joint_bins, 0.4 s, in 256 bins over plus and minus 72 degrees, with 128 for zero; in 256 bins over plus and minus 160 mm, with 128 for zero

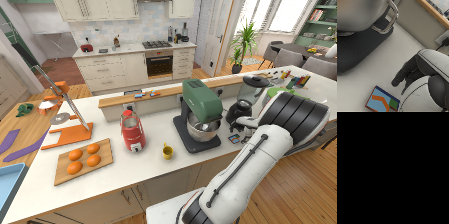R joints 68 31 99 34 59 -123, 405 -480 47, 2 0 -100, 99 11 2, 51, tips 22 16 177, 21 114 178, 8 62 105, -14 57 94, -30 56 84. Torso joints 582. Base. Head -17 41. Camera 21 129 742, 72 -22 -66, -30 -95 0

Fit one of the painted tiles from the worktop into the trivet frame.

128 128 128 128 128 128 88 128 133 128 128 126 128 128 128 128 128 128 128 128 128 128 128 128 128 128 128 128
